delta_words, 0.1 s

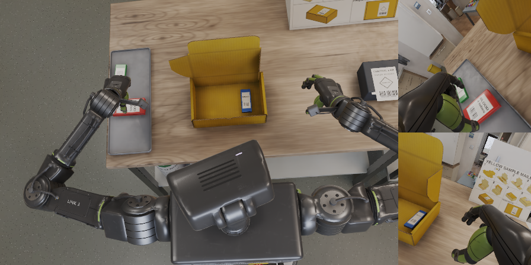R 215 1179 501, -34 93 12, 0 -12 99, 63, tips 15 8 124, 24 85 125, 6 86 126, -10 41 65, -21 39 60. L -362 1218 547, -11 99 1, -9 0 -100, 54, tips 15 0 124, 15 -94 125, 7 -44 74, -10 -40 66, -22 -39 59. Base. Camera 2179, -9 94 32, 100 10 0

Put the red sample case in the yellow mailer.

R right 0 close 1t500501500m500500500r500500500l500500500 L left 10 down 15 ccw 5 close 1t500500500m500500500r500500500l500500500 B500500500
